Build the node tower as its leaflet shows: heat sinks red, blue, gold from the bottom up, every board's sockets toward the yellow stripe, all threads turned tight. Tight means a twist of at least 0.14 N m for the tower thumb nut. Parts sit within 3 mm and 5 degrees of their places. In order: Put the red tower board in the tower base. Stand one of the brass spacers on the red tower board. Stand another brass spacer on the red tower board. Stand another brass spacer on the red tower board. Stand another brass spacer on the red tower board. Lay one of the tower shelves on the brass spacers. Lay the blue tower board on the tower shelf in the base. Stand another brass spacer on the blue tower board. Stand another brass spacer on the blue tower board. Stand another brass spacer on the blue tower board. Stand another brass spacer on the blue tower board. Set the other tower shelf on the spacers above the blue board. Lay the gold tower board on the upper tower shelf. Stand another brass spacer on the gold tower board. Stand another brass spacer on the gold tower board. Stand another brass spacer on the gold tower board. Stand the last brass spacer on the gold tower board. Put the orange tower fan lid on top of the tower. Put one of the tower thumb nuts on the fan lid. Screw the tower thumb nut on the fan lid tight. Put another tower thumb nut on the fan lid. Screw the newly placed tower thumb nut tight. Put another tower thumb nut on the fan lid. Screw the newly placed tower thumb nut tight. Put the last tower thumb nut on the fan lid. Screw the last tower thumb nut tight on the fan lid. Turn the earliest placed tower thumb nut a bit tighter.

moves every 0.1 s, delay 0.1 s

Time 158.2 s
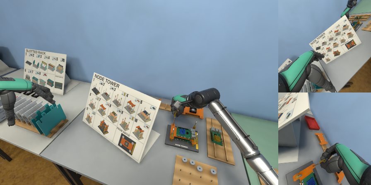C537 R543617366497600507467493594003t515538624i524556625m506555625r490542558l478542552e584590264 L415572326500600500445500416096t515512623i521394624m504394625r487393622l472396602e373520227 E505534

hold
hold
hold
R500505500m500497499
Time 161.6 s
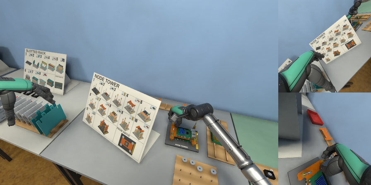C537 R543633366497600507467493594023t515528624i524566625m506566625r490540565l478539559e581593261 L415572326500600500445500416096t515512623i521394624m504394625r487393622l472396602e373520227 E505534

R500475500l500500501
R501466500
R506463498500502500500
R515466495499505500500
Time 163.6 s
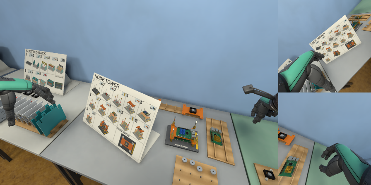C537 R620601345504600505561493579023t515528624i524566625m506566625r490540566l478539560e605586243 L415573326500600500445500416096t515512623i521394624m504394625r487393622l472396602e373520227 E505534

R508498497500503500500
hold
hold
hold
B500500503
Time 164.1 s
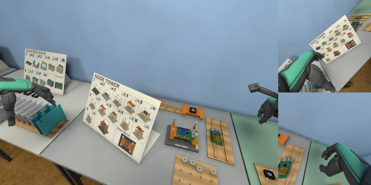C537 R624600344504600505564493577023t515528624i524566625m506566625r490540566l478539560e606585243 L415573326500600500445500416096t515512623i521394624m504394625r487393622l472396602e373520227 E505534

B501501510
B502503521
B503504533
R499499501 B503505544
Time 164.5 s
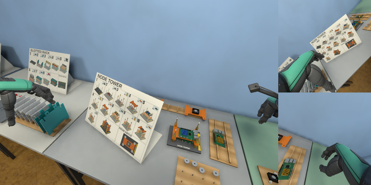C536 R623600344504600505564493577023t515528624i524566625m506566625r490540566l478539560e606585243 L415572326500600500445500416096t515512623i521394624m504394625r487393622l472396602e373520228 E505534

B503506554
B504507562
B505508569
B505509574
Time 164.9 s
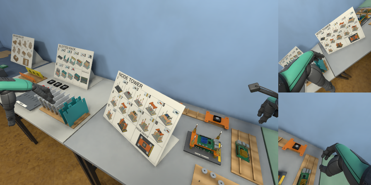C537 R624600344504600505564493577023t515528624i524566625m506566625r490540566l478539560e606585243 L415573326500600500445500416096t515512623i521394624m504394625r487393622l472396602e373520227 E505534

B505509578
B505509579
B506509579
B505509578
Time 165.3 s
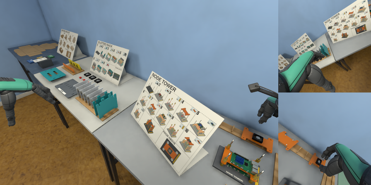C537 R624600344504600505564493577023t515528624i524566625m506566625r490540566l478539560e606585243 L415573326500600500445500416096t515512623i521394624m504394625r487393622l472396602e374520227 E505534

B505508575
B505508569
B504507562
B503506554
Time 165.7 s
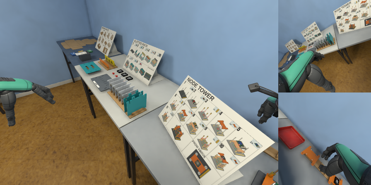C537 R624600344504600505564493577023t515528624i524566625m506566625r490540566l478539560e606585243 L415573326500600500445500416096t515512623i521394624m504394625r487393622l472396602e374520227 E505534

B503505544
L501499499 B503504534
B502503523
B501501511
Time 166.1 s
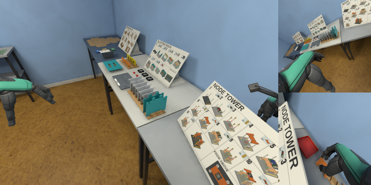C537 R624600344505600505564493577023t515528624i524566625m506566625r490540566l478539560e606585243 L415573326500600500445500416096t515512623i521394624m504394625r487393622l472396602e374520227 E505534

hold
hold
hold
hold
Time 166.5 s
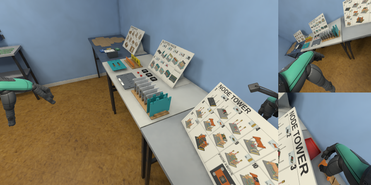C537 R624600344504600505564493577023t515528624i524566625m506566625r490540566l478539560e606585243 L415573326500600500445500416096t515512623i521394624m504394625r487393622l472396602e373520227 E505534

hold
E496501
E478505
E447512
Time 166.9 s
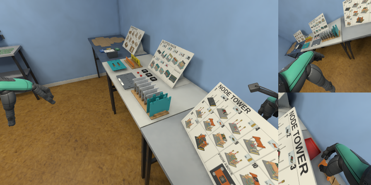C537 R623600344504600505564493577023t515528624i524566625m506566625r490540566l478539560e606585243 L415573326500600500446500416096t515512623i521394624m504394625r487393622l472396602e374520227 E505534

E413520
E385527
E370531
E370531
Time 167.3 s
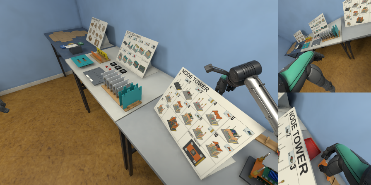C540 R583599376503600506538493592023t515528624i524566625m506566625r490540566l478539560e597583275 L390571297500600500473500404096t515512623i521394624m504394625r487393622l472396602e379519190 E488538

E386527
E416520
hold
hold
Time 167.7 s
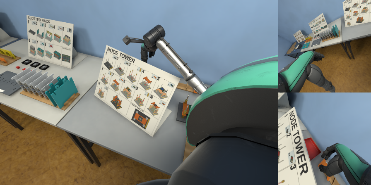C547 R501596399499600507489493599023t515528624i524566625m506566625r490540566l478539560e562581317 L370569236500600500523500403096t515512623i521394624m504394625r487393622l472396602e412517138 E459545

hold
hold
hold
hold
hold
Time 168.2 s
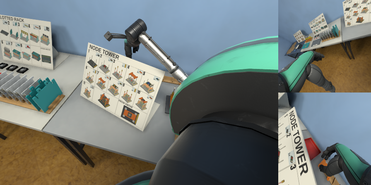C548 R488596399499600507481493598023t515528624i524566625m506566625r490540566l478539560e555581322 L370569227500600500530500405096t515512623i521394624m504394625r487393622l472396602e420516132 E454546

Re505495503
R500499500e515484509
Re523473514
R500499501e524467515
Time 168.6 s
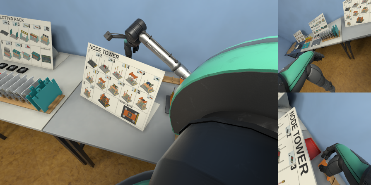C548 R488596399499600507481493598023t515528624i524566625m506566625r490540566l478539560e558578323 L370569227500600500530500405096t515512623i521394624m504394625r487393622l472396602e420516132 E454546

Re521465514
R500498500e518465513
Re515466511
R499499500e511468509
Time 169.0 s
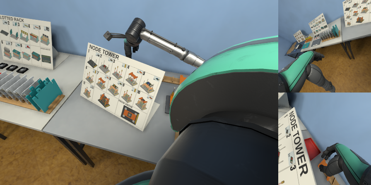C548 R488596399499600507481493598023t515528624i524566625m506566625r490540566l478539560e567563329 L370569227500600500530500405096t515512623i521394624m504394625r487393622l472396602e420516132 E454546

Re508471507
Re506474506
Re504478505
Re503480504
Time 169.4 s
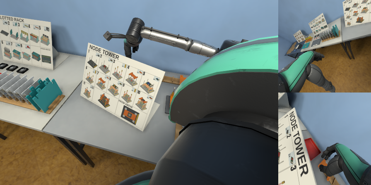C548 R488596399499600506482494598023t515528624i524566625m506566625r490540566l478539560e570551333 L370569227500600500530500405096t515512623i521394624m504394625r487393622l472396602e419516132 E454546

R500499500e503481503
Re502485502
R500499500501500500500e501487502
R500500500e500488502
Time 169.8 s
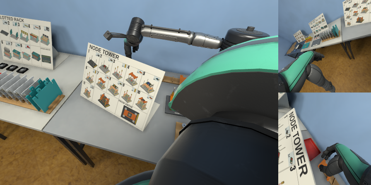C548 R488596399499600506481494598023t515528624i524566625m506566625r490540566l478539560e571543335 L370569227500600500530500405096t515512623i521394624m504394625r487393622l472396602e420516132 E454546

Re500487502
hold
Re500490501
Re500489501
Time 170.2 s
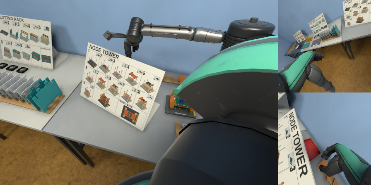C548 R489596399499600507482493598023t515528624i524566625m506566625r490540566l478539560e571538335 L370568227500600500530500405096t515512623i521394624m504394625r487393622l472396602e420516132 E454546

R500499500e500489501
Re500490501
Re500489501
Re499490501
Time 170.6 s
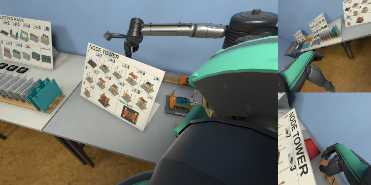C548 R489596399499600507482493598023t515528624i524566625m506566625r490540566l478539560e571534336 L370569227500600500530500405096t515512623i521394624m504394625r487393622l472396602e420516132 E454546

hold
hold
hold
hold
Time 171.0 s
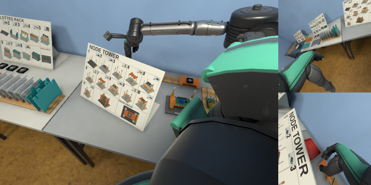C548 R489596399499600507482493598023t515528624i524566625m506566625r490540566l478539560e570532336 L370569227500600500530500405096t515512623i521394624m504394625r487393622l472396602e420516132 E454546

R504500503499502500500t500497500i500503500m500503500
R509500508499504500500t500491500i500508500m500508500
R517504515499508501500t500486500i500513500m500513500
R524510521499512501500t500483500i500516500m500516500
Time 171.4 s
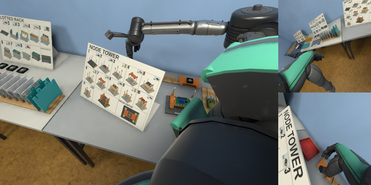C548 R491596402499600506486494599034t515523624i524571626m506571625r490540566l478539560e570532336 L370569227500600500530500405096t515512623i521394624m504394625r487393622l472396602e420516132 E454546

R527521524499513500500t500485500i500515500m500515500e495500503
R526533523499512500500
R523539521499511500500
R523542519499511500500
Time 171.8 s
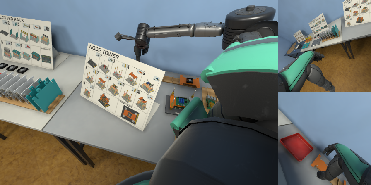C548 R502607411500600504504496600067t515506625i524588626m506588625r490540566l478539560e569532337 L370569227500600500530500405096t515512623i521394624m504394625r487393622l472396602e419516132 E454546

R522542519500511500500
R522541519500511500500
R519538516500509500500
R515533513500507500500
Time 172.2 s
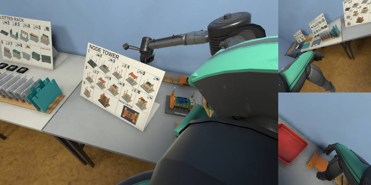C548 R512625420500600503520497598068t515505624i524588626m506588625r490540566l478539560e562537339 L370568227500600500530500405096t515512623i521394624m504394625r487393622l472396602e420516132 E454546

R508524507500504500500
R503515502500502500500
R500507500e493500502
Re496498501
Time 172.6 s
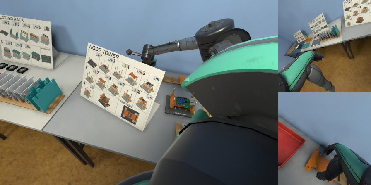C548 R515635422500600502525498597068t515505624i524588626m506588625r490540566l478539560e556542341 L370568227500600500530500405096t515512623i521394624m504394625r487393622l472396602e420516132 E454546

hold
hold
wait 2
R506499500500500499500
R511500499
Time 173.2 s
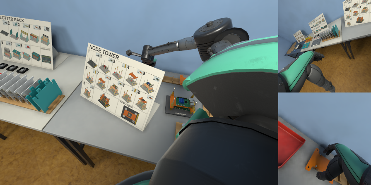C548 R514635422500600502525498597068t515505624i524588626m506588625r490540566l478539560e555542341 L370569227500600500530500405096t515512623i521394624m504394625r487393622l472396602e419516132 E454546

R511506499
R507512499500499500500
R503513500
R500511500
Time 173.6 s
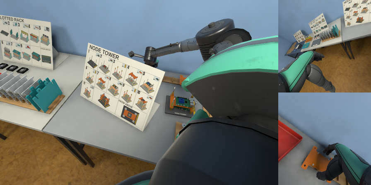C548 R518637422501600502525497597068t515505624i524588626m506588625r490540566l478539560e556542341 L370569227500600500530500405096t515512623i521394624m504394625r487393622l472396602e419516132 E454546

R500507500
hold
hold
hold
hold
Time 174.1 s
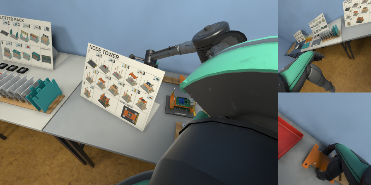C548 R519641422501600503524497597068t515505624i524588626m506588625r490540566l478539560e555544341 L370569227500600500530500405096t515512623i521394624m504394625r487393622l472396602e419516132 E454546

Rt500503500i500498500m500497500
Rt500505500i500496500m500495500
Ri500496500
Rt500504500i500496500m500495500
Rt500504500i500495500m500495500
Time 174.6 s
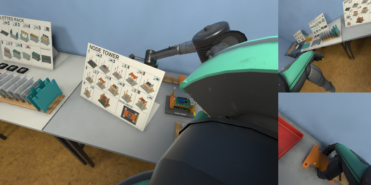C548 R519641422501600503524497597060t515509624i524585626m506584625r490540566l478539560e555544341 L370569227500600500530500405096t515512623i521394624m504394625r487393622l472396602e420516132 E454546

Rt500504500m500495500
Rt500499500i500495500m500499500
Ri500500499
Rt501505500i500499500m500498500r500500499l501500499
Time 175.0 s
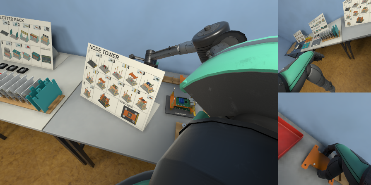C548 R519640422501600503524497597055t515510625i524580626m506581625r490540566l478539560e555544341 L370569227500600500530500405096t515512623i521394624m504394625r487393622l472396602e419516132 E454546

Rt501511499i500497500m500496499r500500497l501500497
Ri500496500
Ri499494499m500494499r500500497l501500497
Rr500500497l501500497
Rt500509499r500500497
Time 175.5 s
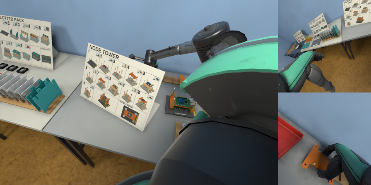C548 R519641422501600503524497597053t515512624i524580625m506580625r490540563l479539557e555544341 L370569227500600500530500405096t515512623i521394624m504394625r487393622l472396602e419516132 E454546

Ri500495500r500500497l500500498
Rt500510499r500500497l500500498
hold
hold
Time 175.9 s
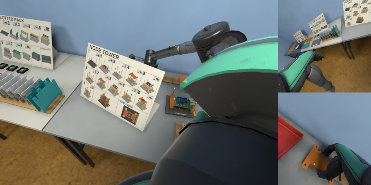C548 R519641422501600503524497597053t515512624i524580625m506579625r490540559l479539554e555544341 L370569227500600500530500405096t515512623i521394624m504394625r487393622l472396602e419516132 E454546

R500499500r500501498l500501499
R500496500
R500492500
R500487500r499501499l500501499
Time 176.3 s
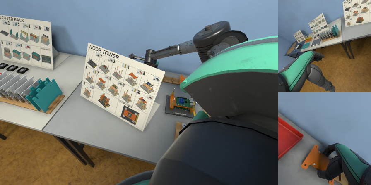C548 R519640422501600503524497597053t515512624i524580625m506579625r491541557l479540552e555544340 L370569227500600500530500405096t515512623i521394624m504394625r487393622l472396602e420516132 E454546

R500484500
R500485500
R500489500r500502499l500501499
hold
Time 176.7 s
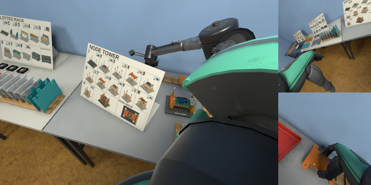C548 R519634422501600503524497597053t515512624i524580625m506579625r490541557l478541551e558541340 L370569227500600500530500405096t515512623i521394624m504394625r487393622l472396602e419516132 E454546

hold
hold
R498494497
R496487493
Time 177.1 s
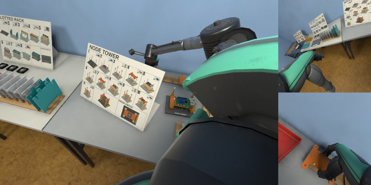C548 R519633422501600502524497597053t515512624i524580625m506579625r490543556l478542550e559541340 L370569227500600500530500405096t515512623i521394624m504394625r487393622l472396602e420516132 E454546

R492477488
R487468483
R484460480
R484458478
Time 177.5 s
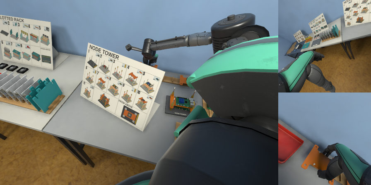C548 R514622416501600503524497597053t515512624i524580625m506579625r490543556l478542550e564537339 L370569227500600500530500405096t515512623i521394624m504394625r487393622l472396602e419516132 E454546

R484459478
R486464480e510490496
R489473486e505491498
R493483492
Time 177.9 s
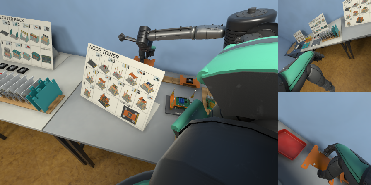C548 R508606408501600503524497597053t515512624i524579625m506579625r490543556l478542550e570533336 L370569227500600500530500405096t515512623i521394624m504394625r487393622l472396602e419516132 E454546

R497493496
hold
hold
hold
R500499500 B500499494
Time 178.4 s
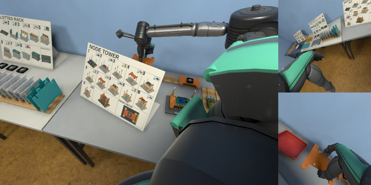C548 R507603406501600503524497597053t515512624i524579625m506579625r490543556l478542550e571532336 L370568227500600500530500405096t515512623i521394624m504394625r487393622l472396602e420516132 E454546

B499499484
B498498473
B498497462
B498496452
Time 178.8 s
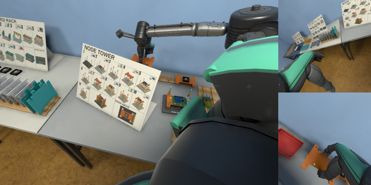C548 R507603406501600503524497597053t515512624i524579625m506579625r490543556l478542550e571532336 L370569227500600500530500405096t515512623i521394624m504394625r487393622l472396602e420516132 E454546

B497495443
B496495435
B496494429
B496494425
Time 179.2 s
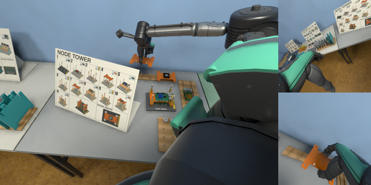C548 R507603406501600502524497597053t515512624i524579625m506579625r490543556l478542550e571532336 L370569227500600500530500405096t515512623i521394624m504394625r487393622l472396602e420516132 E454546

B496494422
B496494420
B496494421
B496494423
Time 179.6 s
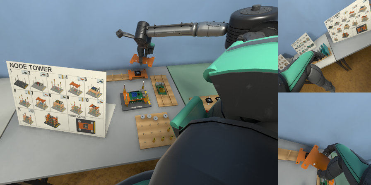C548 R507603406501600502524497597053t515512624i524579625m506579625r490543556l478542550e571532336 L370568227500600500530500405096t515512623i521394624m504394625r487393622l472396602e420516132 E454546

B496494427
B496494432
B496495439
B497496448
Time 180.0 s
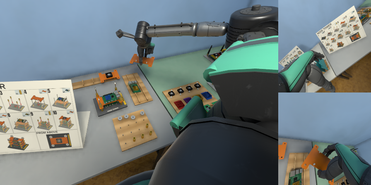C548 R507603406501600502524497597053t515512624i524579625m506579625r490543556l478542550e571532336 L370568227500600500530500405096t515512623i521394624m504394625r487393622l472396602e419516132 E454546

B498497457
B499497468
B499498479
B499499490
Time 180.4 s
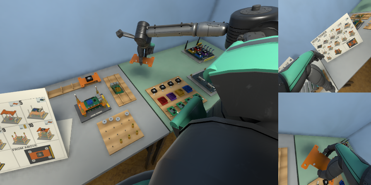C548 R507603406501600503524497597053t515512624i524579625m506579625r490543556l478542550e570532336 L370568227500600500530500405096t515512623i521394624m504394625r487393622l472396602e419516132 E454546

hold
hold
hold
hold
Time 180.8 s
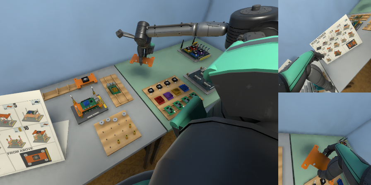C548 R507603406501600503524497597053t515512624i524579625m506579625r490543556l478542550e570532336 L370568227500600500530500405096t515512623i521394624m504394625r487393622l472396602e419516132 E454546

hold
hold
hold
hold
R494500496500498500500
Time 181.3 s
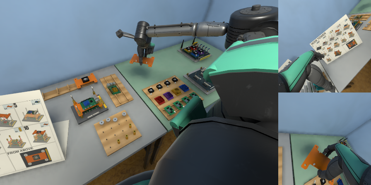C548 R507603406501600503524497597053t515512624i524579625m506579625r490543556l478542550e570532336 L370568227500600500530500405096t515512623i521394624m504394625r487393622l472396602e420516132 E454546

R487501491500495500500
R476502483500492500500
R466503476500488500500
R459503471500485500500
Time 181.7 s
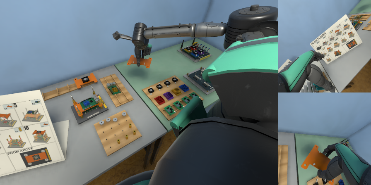C548 R501603402501600503518497598053t515512624i524579625m506579625r490543556l478542550e569532336 L370568227500600500530500405096t515512623i521394624m504394625r487393622l472396602e419516132 E454546

R456504469501484500500
R454504468500484501500e483498507
R455505468500484501500e481497507
R455504468500484500500e479500507
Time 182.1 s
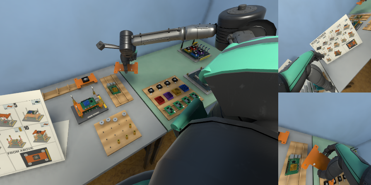C548 R483605389500600503495497600053t515512624i524579625m506579625r490543556l478542550e563532339 L370568227500600500530500405096t515512623i521394624m504394625r487393622l472396602e420516132 E454546

R454505467500483500500e476501507
R454505467500483500500e473500507
R455503468500484501500e472499506
R455504468500484501500e469500505
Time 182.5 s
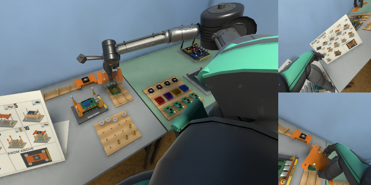C548 R464607375499600503471497596053t515512624i524579625m506579625r490543556l478542550e553532342 L370569227500600500530500405096t515512623i521394624m504394625r487393622l472396602e419516132 E454546

R455504468501484501500
R458504470501485500500
R463504473500487500500
R475506482500491501500
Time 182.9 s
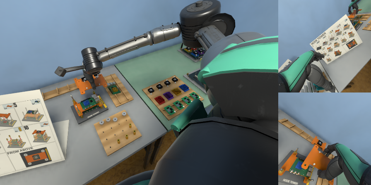C548 R445609361498600504449496586053t515512624i524579625m506579625r490543556l478542550e539532344 L370568227500600500530500405096t515512623i521394624m504394625r487393622l472396602e420516132 E454546

R488509491500495501500
R497506498
R500502500
hold
